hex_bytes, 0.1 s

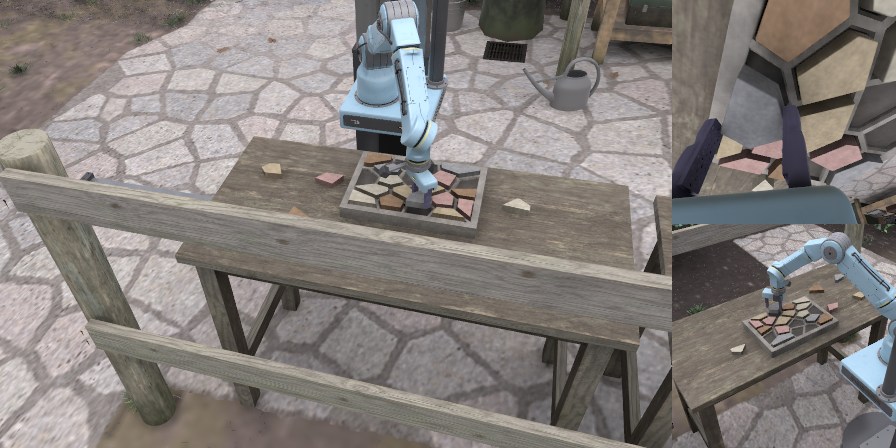R 160 1095 1269, 0 100 0, -38 0 93, 56. Base. Camera 1184, -4 69 72, 100 6 0

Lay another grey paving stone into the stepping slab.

80180085380080080058D800800800
